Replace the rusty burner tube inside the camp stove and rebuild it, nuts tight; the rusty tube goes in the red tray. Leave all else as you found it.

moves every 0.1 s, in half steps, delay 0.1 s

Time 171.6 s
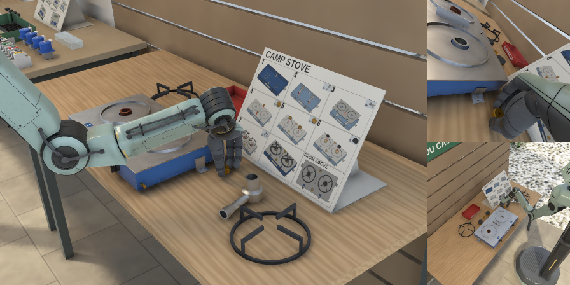C529 R494684544500600500516500599024t520535648i527577650m505578650r484572645e411639498

Rt500494501m500505500r500511500
Rt500498500
hold
R500490500
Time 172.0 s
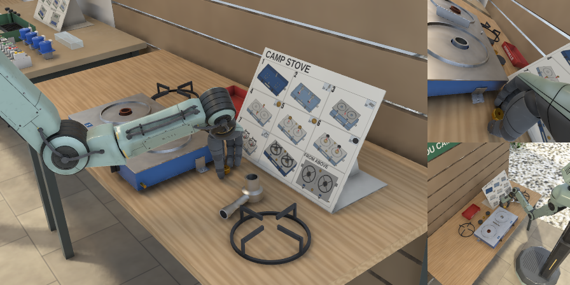C529 R494684544500600500516500599036t520529649i527584650m505584650r484584645e411639498

R500470500
R498452501
R497442503
R489434510502498499500t500504500i500495500m500496500r500497500
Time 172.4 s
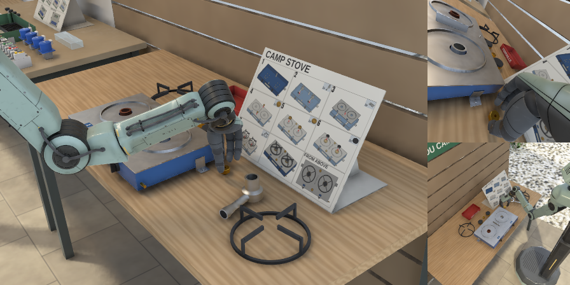C529 R494676544500600500517500599036t520529649i527584650m505584650r484584645e412638498

R473430520502492499500t500503500i500497500m500499500r500495500
R452444533501486497500t500509499i500494499m500497499
R432468548503480495500t499501500i500498500m500497500r500499500
R420488558505476496500t500503499i500496499m500498499r500499500
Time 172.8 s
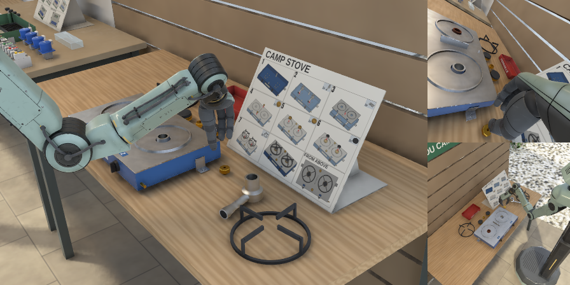C529 R487663550503600501509498600026t520535648i527579650m505581650r484580645e409640500

R418494559505474496500t501509498i500493498m501496499
R418494559505476496500t500499501i500501500m500499500
R418494559505476496500m500500501
R416494559504474494500
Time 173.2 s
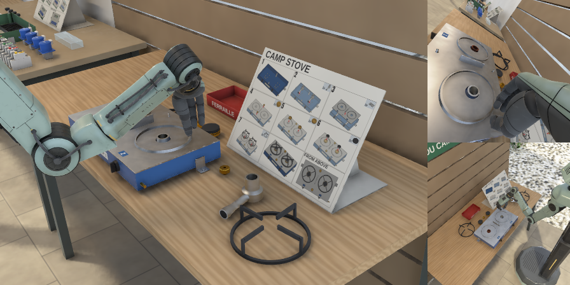C529 R468661563507600506490495599021t520538648i527576649m505578649r484579645e400643504

R418492559504474494500
R418492559505476496500t500499500
R418492559507476496500
R421494555507476496500
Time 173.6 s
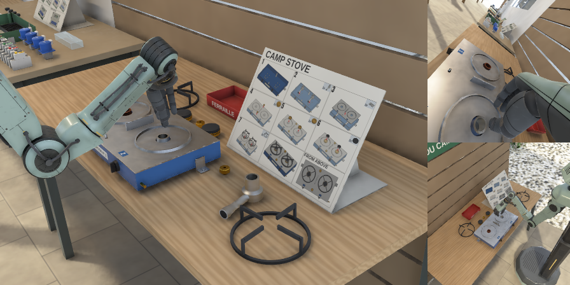C529 R450659576510599510471493595026t519534649i527579650m505579650r484579645e392646506

R427494552505478496500
R439494544504482499500
R458496531504486499500
R477498518
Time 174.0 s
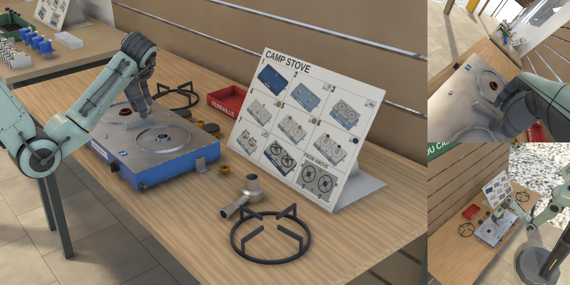C529 R435658587511598515456491589026t519534649i527579650m505579650r484579645e387647509

hold
hold
hold
hold
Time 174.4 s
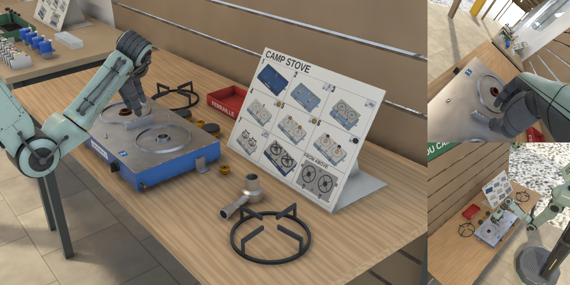C529 R433658589511598516455491589026t519534649i527579650m505579650r484579645e387647509

R500514500t500503500i500498500m500498500r500499500
R501528497t500506500i500495500m500495500r500495500
R501534497500498500500m500495500
R500534500t500505500i500495500m500495500r500495500
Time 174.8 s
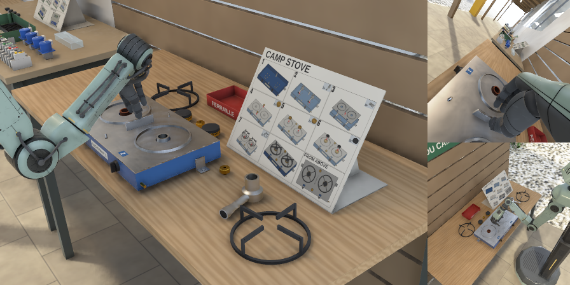C529 R434662588511598516455490589019t520538649i527575650m505575650r484576645e385647507

R500530500t500505500i500495500m500495500r500495500
R500526500t500505500i500495500m500494500r500495500
R500516500t500505500i500495500m500494500r500495500
Rt500501500i500495500m500494500r499500500
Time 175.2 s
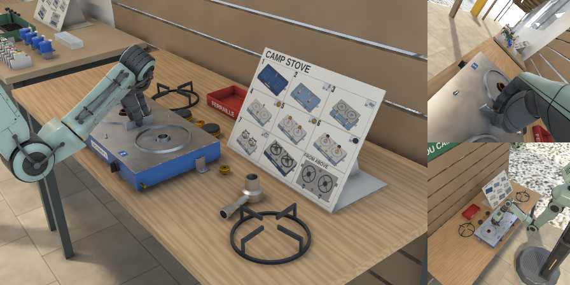C529 R434668589511598516454490588007t520543649i527569650m505569650r484571646e384648506

Ri500494500m500499500
Rt500503499m500498499r500498499
Rt502520493i500492496m501493496r501497499
Rt504535485i499484492m501488495r501495498
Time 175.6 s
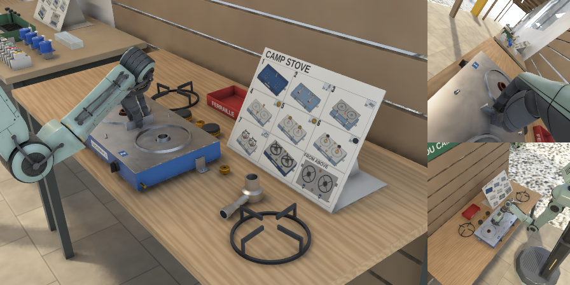C529 R434668589511598516454490588004t519543649i527564650m505567651r483571646e384648506

Rt507546476i499477487m501485492r501493497
Ri499478488
R500500500500500500500t507543477m501485492
R500498500500490500500i499478489
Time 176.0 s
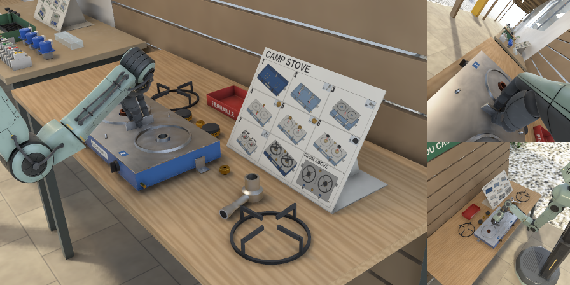C529 R434668588511598516453491588000t519546648i527563649m505567650r484570645e384648506

R500498500500480500500
R500496500501478502500
R500492500501482502500
R500476500500490500500i498475488r500497499
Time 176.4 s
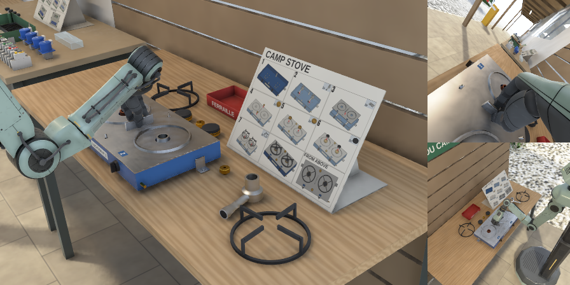C529 R434668588508598518440490580000t520547648i528565650m505566650r484567644e388646509

R500454500
R500432500
R499418498
R499430498
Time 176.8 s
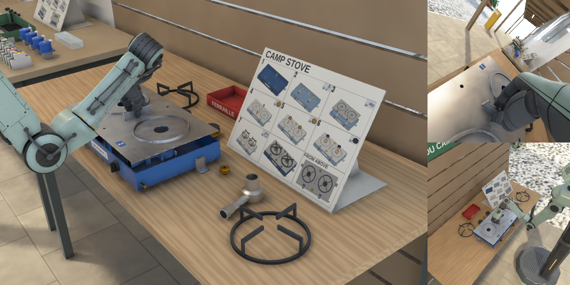C529 R434656588508598518439491579000t520547648i527565650m505565650r484566644e392644512

R500454500i498474486
R500474500
hold
hold
